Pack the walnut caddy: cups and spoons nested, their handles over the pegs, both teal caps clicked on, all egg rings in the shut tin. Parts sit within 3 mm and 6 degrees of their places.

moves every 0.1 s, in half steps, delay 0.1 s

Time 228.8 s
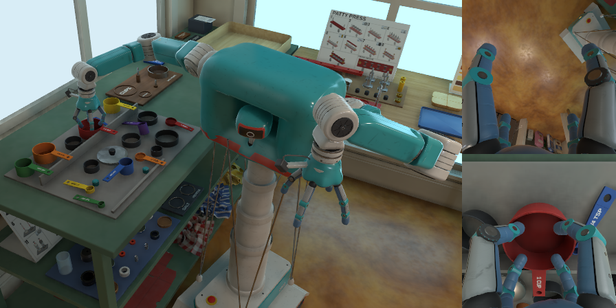C535 R381734612499600500593501538054t500466623i534500623m500534623r466500623e433671662 L557654428500600500419500558126t500573623i573500623m500427623r427500623e621631448

hold
R493500498
R487498498
R489486499
R496474501
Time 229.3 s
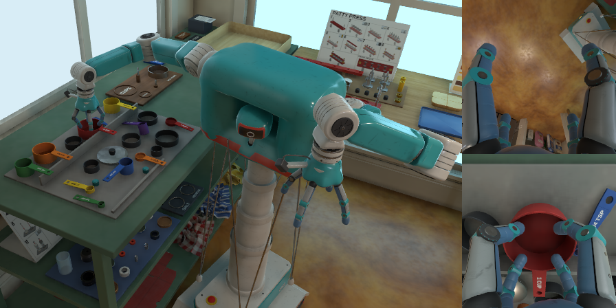C535 R379734612499600500593501538054t500466623i534500623m500534623r466500623e432671661 L557654429500600500419500558126t500573623i573500623m500427623r427500623e621631448

R501478502
hold
R500496500
hold
hold
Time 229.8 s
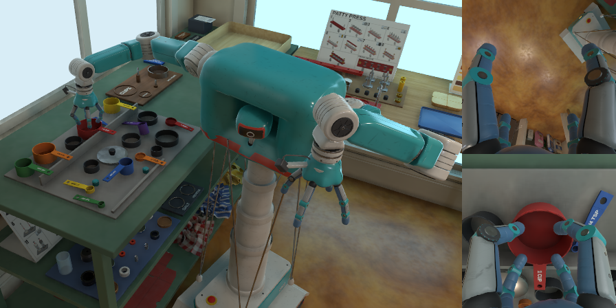C535 R379730612499600500593501538054t500466623i534500623m500534623r466500623e432670661 L557654429500600500419500558126t500573623i573500623m500427623r427500623e621631448

hold
R501486502t500492500i508500500m500508500r492500500
R501474502t500483500i516500500m500516500r484500500
R502470499t500476500i524500500m500524500r476500500
R502472499
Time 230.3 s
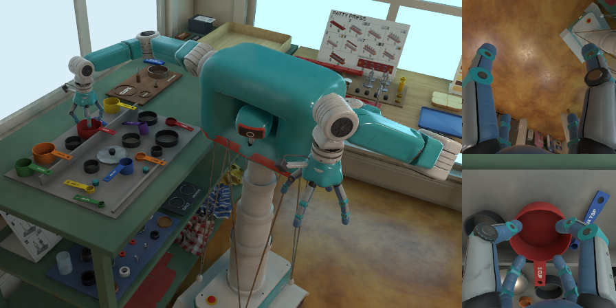C535 R379728612499600500593501538067t500459623i540500624m500540624r460500624e432669662 L557654428500600500419500558126t500573623i573500623m500427623r427500623e621631448

R501482502
R501492502
hold
R500498500500498500500
hold
